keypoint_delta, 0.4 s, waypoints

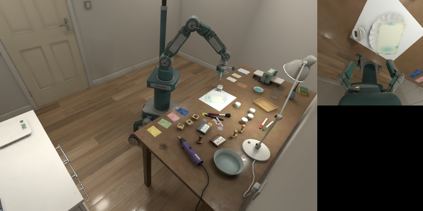R 545 784 1316, 0 100 0, -18 0 -98, 70. Base. Camera 946, 2 65 76, 100 -3 0

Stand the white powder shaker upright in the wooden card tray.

R544547531499500501504501501
